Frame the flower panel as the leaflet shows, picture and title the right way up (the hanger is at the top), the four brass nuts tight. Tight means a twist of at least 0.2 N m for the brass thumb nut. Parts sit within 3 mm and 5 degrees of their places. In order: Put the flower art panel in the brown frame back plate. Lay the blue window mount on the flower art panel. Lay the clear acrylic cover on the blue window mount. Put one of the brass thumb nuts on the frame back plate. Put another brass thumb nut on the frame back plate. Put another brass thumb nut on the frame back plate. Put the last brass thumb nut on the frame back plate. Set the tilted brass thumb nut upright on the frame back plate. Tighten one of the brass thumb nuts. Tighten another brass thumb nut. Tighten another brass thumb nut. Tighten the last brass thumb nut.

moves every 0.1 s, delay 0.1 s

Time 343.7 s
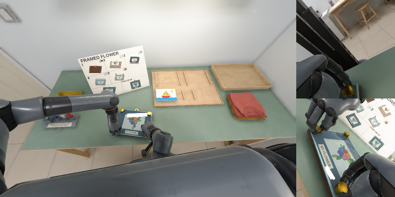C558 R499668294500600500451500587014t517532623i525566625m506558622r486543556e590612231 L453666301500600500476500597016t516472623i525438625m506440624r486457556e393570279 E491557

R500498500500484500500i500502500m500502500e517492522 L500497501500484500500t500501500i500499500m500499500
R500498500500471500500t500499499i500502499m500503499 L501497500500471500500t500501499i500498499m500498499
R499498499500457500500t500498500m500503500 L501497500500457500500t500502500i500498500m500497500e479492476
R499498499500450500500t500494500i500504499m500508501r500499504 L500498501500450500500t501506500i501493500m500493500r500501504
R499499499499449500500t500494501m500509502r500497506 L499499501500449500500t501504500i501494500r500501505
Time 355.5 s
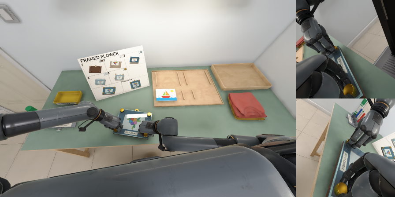C558 R497668294500600500407500536012t516530622i525563624m506554623r486543556e604600262 L453666302500600500402500520013t517470623i525437624m506445624r486457556e379564260 E491557

hold
hold
hold
L500499500500507501500t503474490i499518494m500507497
L501499500500513501500t503476491i499516494m500506497
L501500499500516500500t503473490i499518493m500507497
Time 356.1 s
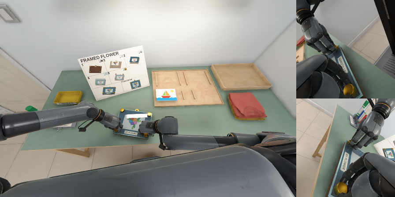C558 R497668295500600500406500533012t517530622i525564625m506554622r486543556e604599264 L453666302500600500402500521013t517470623i525437625m506445624r486457556e379565260 E491557

L501500499500515500500t503470488i498520492m500508496
L500499500500510500500
R500499500i498477491m500497499 L500499500
hold
hold
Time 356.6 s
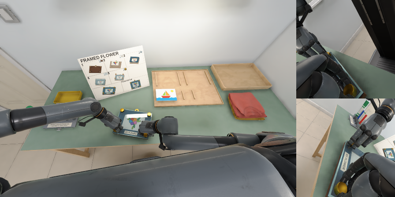C558 R497668295500600500406500533012t517530622i525564625m506554623r486543556e604599264 L453666302500600500408500540013t517471623i525437625m506445624r486457556e381566264 E491557

L500499499500507501500
L500499499500514501500
L500500499500516500500
L500500499500515500500
L500499499500510501500e504498508
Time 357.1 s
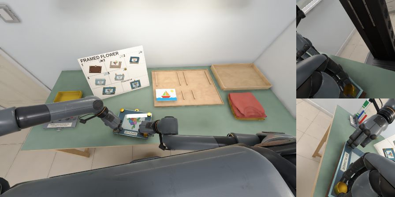C558 R497668294499600499406500533012t518531622i525564625m506554623r486543556e604599264 L453667302500600500416500554013t517470623i525437625m506445624r486457556e383568266 E491557

hold
hold
L500499499500507500500
L500500499500514500500
Rt506527489i498476490m500498499 L500500499500516500500
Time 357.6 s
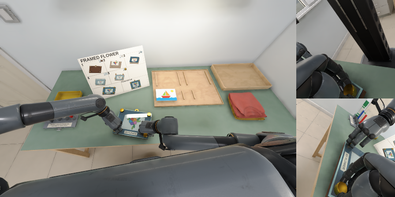C558 R497668295500600499406500533012t518531622i525564625m506554623r486543556e604599264 L453666302500600500423500564013t517471623i525437625m506445624r486457556e385568269 E491557

L500499499501515500500
L500499500501510501500
L499499500500504501500
hold
Li498522491m500504498
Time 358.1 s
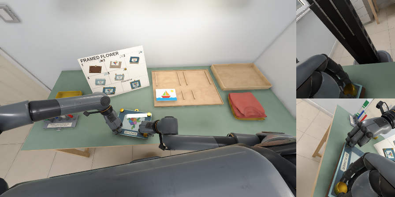C558 R497668295499600500406500533012t518531622i525564625m506554623r486543556e604599264 L453666302500600500438500578011t516469623i525436625m506448623r486457556e387569273 E491557

Lt508472488i498527489m500502500
L500500500500500500500
hold
Lt510474489i498525490m500509495
hold
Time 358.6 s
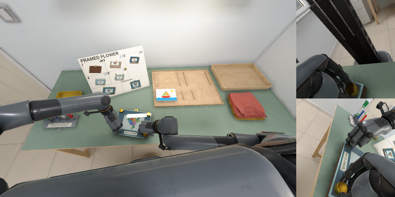C558 R497668295499600500406500533012t517531622i525564625m506555623r486543556e604599264 L454666302500600500438500578003t512464621i525437625m506451622r486457556e388569273 E491557

Lt509478492i498522492m500507496
L498500499500498500500t503490497i499509497m500501499
L497500499500496500500t499500500i500499500m500498501
L497499499500495501500t500500499m500497501
L498499500500495501500t501501500i500499500m500497501
